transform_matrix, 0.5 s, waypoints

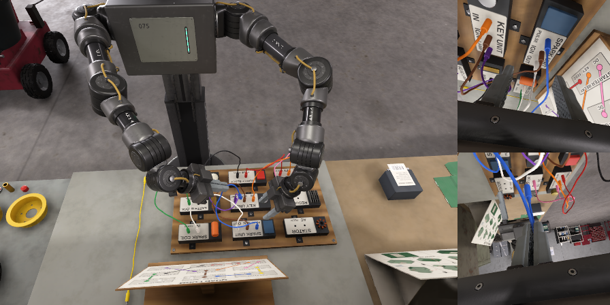R 615 186 289, -21 76 -62, -96 -27 0, 3. L 629 328 158, 6 -48 -87, 99 11 0, 54. Base. Camera 1059 180 1032, -61 3 -79, 5 100 0
right matrix: 0.167 -0.963 -0.210 0.615 -0.593 -0.268 0.759 0.186 -0.788 -0.002 -0.616 0.289; gripper: 0.003
left matrix: -0.089 0.994 0.055 0.629 0.869 0.105 -0.484 0.328 -0.487 0.005 -0.873 0.158; gripper: 0.054
base: 0.000 0.000 0.000

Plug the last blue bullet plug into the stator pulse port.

right matrix: 0.166 -0.964 -0.210 0.613 -0.593 -0.267 0.759 0.206 -0.788 -0.002 -0.616 0.324; gripper: 0.000
left matrix: -0.094 0.995 0.036 0.592 0.934 0.101 -0.343 0.317 -0.345 0.001 -0.939 0.261; gripper: 0.070
